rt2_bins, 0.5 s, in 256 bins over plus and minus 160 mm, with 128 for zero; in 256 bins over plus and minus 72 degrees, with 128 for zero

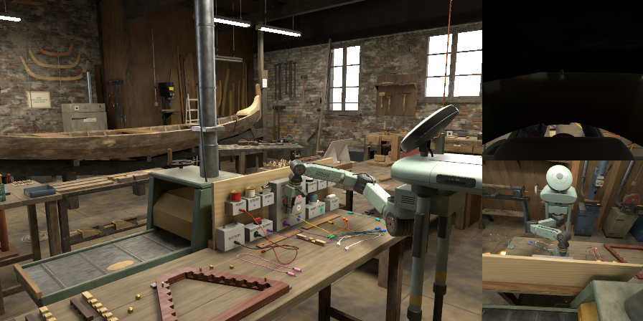R 795 67 120, 23 0 -97, 0 -100 0, 19. Base. Camera -393 1553 698, 71 -68 -16, -70 -72 -2

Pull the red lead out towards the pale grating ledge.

0 119 129 144 128 128 128 215 128 128 128
